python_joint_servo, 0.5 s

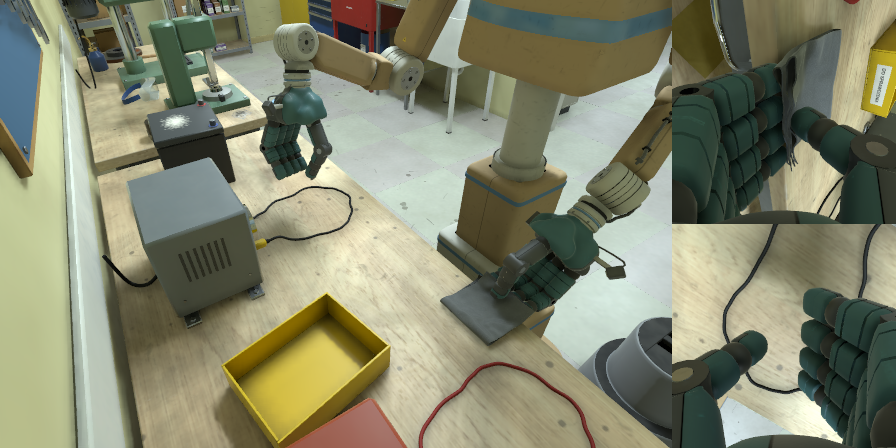R joints 19 10 101 22 -106 72, 516 -205 1041, 17 20 -96, 51 -86 -9, 30, tips 0 -29 180, 43 26 183, 14 26 183, -14 26 183, -43 26 183. L joints -42 -3 115 33 -30 141, 311 255 920, 76 -8 -64, 64 -3 77, 3, tips 0 21 180, 43 -9 183, 14 -9 183, -14 -9 183, -43 -9 183. Torso joints 747. Camera 823 552 1514, -36 -69 -63, -87 50 -6
right.servo_j([0.324, 0.171, 1.764, 0.385, -1.858, 1.256])
right.gripper.move(0.030)
right.move_thumb(0.000, -0.029, 0.180)
right.move_index(0.043, 0.026, 0.183)
right.move_middle(0.014, 0.026, 0.183)
right.move_ring(-0.014, 0.026, 0.183)
right.move_little(-0.043, 0.026, 0.183)
left.servo_j([-0.734, -0.059, 2.006, 0.577, -0.529, 2.467])
left.gripper.move(0.003)
left.move_thumb(0.000, 0.021, 0.180)
left.move_index(0.043, -0.009, 0.183)
left.move_middle(0.014, -0.009, 0.183)
left.move_ring(-0.014, -0.009, 0.183)
left.move_little(-0.043, -0.009, 0.183)
torso.move(0.747)

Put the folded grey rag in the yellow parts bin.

right.servo_j([0.324, 0.171, 1.763, 0.385, -1.858, 1.256])
right.move_thumb(0.000, -0.030, 0.180)
right.move_index(0.043, 0.027, 0.183)
right.move_middle(0.014, 0.027, 0.183)
right.move_ring(-0.014, 0.027, 0.183)
right.move_little(-0.043, 0.027, 0.183)
left.servo_j([-0.736, -0.064, 2.057, 0.528, -0.576, 2.518])
left.gripper.move(0.000)
left.move_thumb(0.000, 0.013, 0.181)
left.move_index(0.043, -0.007, 0.184)
left.move_middle(0.014, -0.004, 0.183)
left.move_ring(-0.014, -0.004, 0.183)
left.move_little(-0.043, -0.004, 0.183)
